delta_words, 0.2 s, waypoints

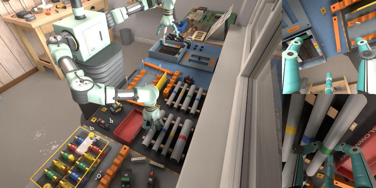R 40 711 467, 9 100 -5, -87 10 48, 32, tips 0 -31 147, 16 13 144, -16 13 144. L 162 482 1058, 0 100 0, -32 0 -95, 142, tips 0 82 147, 71 -41 147, -71 -41 147. Base. Camera 1492, -3 70 71, 100 4 0

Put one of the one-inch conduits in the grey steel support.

R left 2 up 34 away 2 ccw 1 close 15t500513496i494493497m506493497 L right 0 B500500500
